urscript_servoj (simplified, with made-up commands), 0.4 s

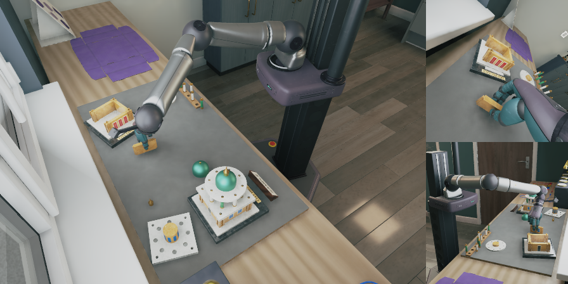R joints 0 82 67 57 -97 101 132, 653 158 48, 0 0 -100, 19 -98 0, 10, tips 15 34 125, 24 59 126, 6 59 126, -10 40 66, -21 39 59. Torso joints 656. Base. Camera 603 901 798, -18 -66 -73, -96 27 -1
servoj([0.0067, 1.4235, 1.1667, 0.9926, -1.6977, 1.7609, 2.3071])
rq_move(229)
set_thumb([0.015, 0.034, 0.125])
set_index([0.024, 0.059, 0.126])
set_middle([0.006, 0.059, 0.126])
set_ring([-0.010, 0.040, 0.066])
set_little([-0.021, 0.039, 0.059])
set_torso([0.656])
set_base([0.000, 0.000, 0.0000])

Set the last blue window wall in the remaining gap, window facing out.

servoj([0.0066, 1.4245, 1.1660, 0.9932, -1.6976, 1.7598, 2.3078])
rq_move(255)
set_thumb([0.016, 0.048, 0.120])
set_index([0.022, 0.052, 0.124])
set_middle([0.006, 0.054, 0.123])
set_ring([-0.010, 0.040, 0.063])
set_little([-0.020, 0.039, 0.056])
